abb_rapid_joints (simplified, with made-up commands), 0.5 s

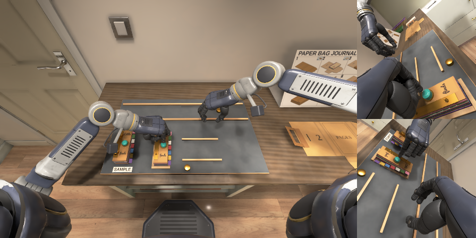R joints 56 99 -99 102 123 -51 -47, 431 -128 1029, 0 1 -100, 17 99 0, 33, tips 16 22 125, 23 71 125, 7 71 126, -10 40 66, -21 39 59. L joints 64 47 -85 113 86 -71 -45, 365 60 978, 2 -26 -97, -9 96 -26, 0, tips 21 -44 81, 17 -47 124, 6 -44 74, -10 -40 66, -22 -39 59. Torso joints 626. Base. Head 0 54. Camera 107 -1 1478, 58 0 -81, 0 -100 0
T_ROB_R: MoveAbsJ [55.6,98.6,-99.2,102.1,123.4,-50.6,-47.0], v10, fine, tool0;
T_ROB_R: g_MoveTo 33.3;
T_ROB_R: Set_thumb [15.6,22.4,124.5];
T_ROB_R: Set_index [23.5,70.7,125.3];
T_ROB_R: Set_middle [6.6,70.7,125.5];
T_ROB_R: Set_ring [-10.1,40.2,66.0];
T_ROB_R: Set_little [-21.3,38.8,59.4];
T_ROB_L: MoveAbsJ [64.0,47.1,-85.0,112.7,86.4,-70.8,-45.3], v10, fine, tool0;
T_ROB_L: g_MoveTo 0.0;
T_ROB_L: Set_thumb [21.2,-44.3,80.6];
T_ROB_L: Set_index [17.3,-47.2,124.3];
T_ROB_L: Set_middle [6.0,-43.6,74.4];
T_ROB_L: Set_ring [-10.1,-40.4,66.2];
T_ROB_L: Set_little [-22.5,-39.0,59.3];
Set_torso [626.4];
Set_base [0.0,0.0,0.0];
Set_head [0.0,54.1];

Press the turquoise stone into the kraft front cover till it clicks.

T_ROB_R: MoveAbsJ [55.4,98.6,-99.2,101.9,123.3,-50.6,-47.0], v10, fine, tool0;
T_ROB_R: g_MoveTo 33.1;
T_ROB_R: Set_thumb [15.4,22.6,124.5];
T_ROB_R: Set_index [23.4,70.3,125.3];
T_ROB_R: Set_ring [-10.1,40.4,65.6];
T_ROB_R: Set_little [-21.1,38.8,59.5];
T_ROB_L: MoveAbsJ [66.1,44.4,-88.1,110.8,84.7,-69.9,-48.9], v40, fine, tool0;
T_ROB_L: Set_thumb [22.0,-44.2,81.2];
T_ROB_L: Set_index [16.6,-48.1,125.1];
T_ROB_L: Set_middle [5.8,-43.5,74.2];
T_ROB_L: Set_ring [-10.0,-40.2,66.5];
T_ROB_L: Set_little [-22.2,-38.3,59.9];
Set_base [0.1,0.0,0.0];
